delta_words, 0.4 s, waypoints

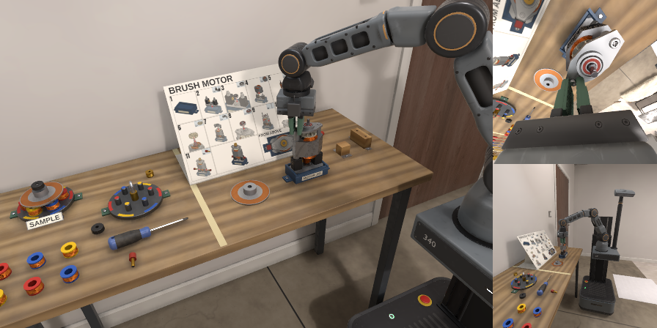R 109 461 854, 2 100 -1, 96 -2 -27, 10. Base. Camera 634, -3 56 83, 100 6 0

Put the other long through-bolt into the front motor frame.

R left 6 away 4 cw 31 close 10 B500500500
